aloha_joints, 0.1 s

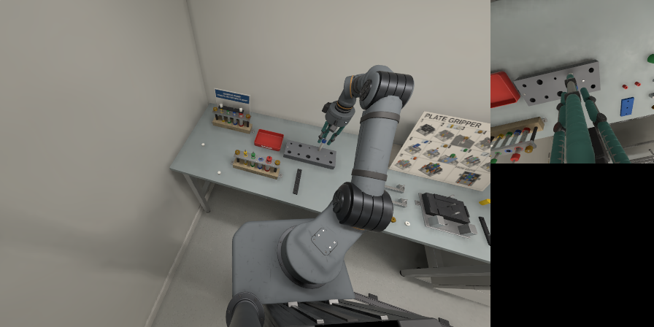R joints 55 -38 52 77 -16 60 -43, 581 -259 119, 0 0 -100, 17 -98 0, 37. Torso joints 855. Camera 10 166 825, 54 -2 -84, -5 -100 0
[0.955, -0.660, 0.900, 1.350, -0.278, 1.044, -0.751, 0.29, 0.855]

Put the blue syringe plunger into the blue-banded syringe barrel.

[0.960, -0.666, 0.917, 1.358, -0.267, 1.011, -0.741, 0.29, 0.855]
